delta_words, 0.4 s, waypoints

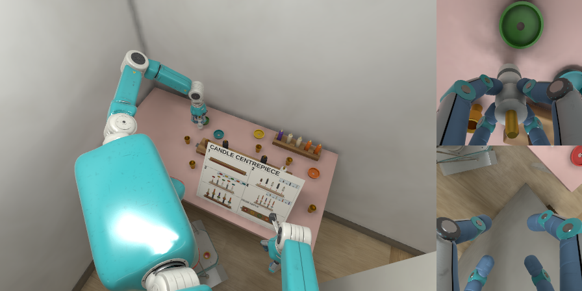R 182 861 149, 0 100 1, 87 1 -50, 51, tips 0 -32 124, 33 0 123, 0 32 123, -32 0 123. L -101 1083 863, 1 100 0, 74 -1 68, 24, tips 0 19 123, 18 0 123, 0 -18 123, -20 0 123. Base. Camera 1177, 0 84 54, 100 0 0

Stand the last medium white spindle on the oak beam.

R right 1 close 1i500500500m500500500r501500500 L right 117 up 24 near 26 ccw 18 close 15t500485492i478500488m500521488r520500489 B500500500
